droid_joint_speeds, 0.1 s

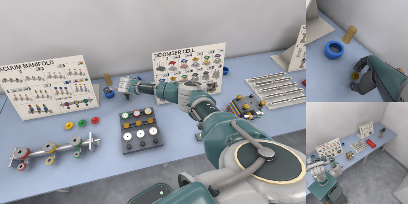R joints 54 25 -77 61 26 -53 69, 676 -136 15, 0 -1 -100, 97 -25 1, 42, tips 14 18 124, 24 75 125, 6 75 125, -10 41 66, -21 39 59. Torso joints 803. Base. Head -27 55. Camera 117 -35 713, 51 -26 -82, -45 -89 0

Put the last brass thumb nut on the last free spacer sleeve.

[0.00, 0.00, 0.00, 0.01, -0.01, -0.01, 0.01, 0.56, 0.000, 0.000, 0.000, 0.000, 0.000, 0.000, 0.000, 0.000, 0.000, 0.000, 0.000, 0.000, 0.000, 0.000, 0.000, 0.001, 0.000, 0.000, 0.00, 0.00, 0.00]
